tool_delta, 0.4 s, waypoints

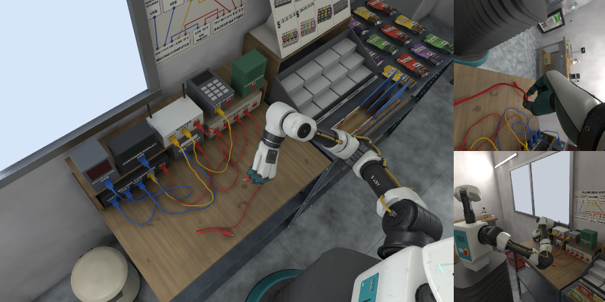R 126 947 461, -45 89 0, 9 5 -99, 0, tips 15 37 124, 16 58 126, 7 45 63, -10 43 56, -22 42 51. Base. Camera 1967, 4 86 51, 100 -5 0

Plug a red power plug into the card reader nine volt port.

R492478406496505497501t505526488i506473487m500500500r500500500l500500500 B500500500
